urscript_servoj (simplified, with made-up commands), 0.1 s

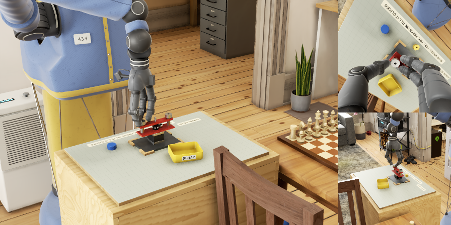R joints 124 23 -118 110 -68 24 43, 706 -56 122, 0 -1 -100, -66 75 0, 25, tips 0 -24 177, 15 24 178, -15 23 178. Torso joints 525. Camera 2249 -754 894, -81 42 -41, 47 88 -1
servoj([2.1599, 0.4071, -2.0527, 1.9194, -1.1804, 0.4213, 0.7427])
rq_move(213)
set_thumb([0.000, -0.024, 0.177])
set_index([0.015, 0.024, 0.178])
set_middle([-0.015, 0.023, 0.178])
set_torso([0.525])

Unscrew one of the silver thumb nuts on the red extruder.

servoj([2.1369, 0.4178, -2.0188, 1.9184, -1.2176, 0.4097, 1.1413])
set_thumb([0.000, -0.025, 0.177])
set_index([0.015, 0.023, 0.178])
set_middle([-0.015, 0.023, 0.179])
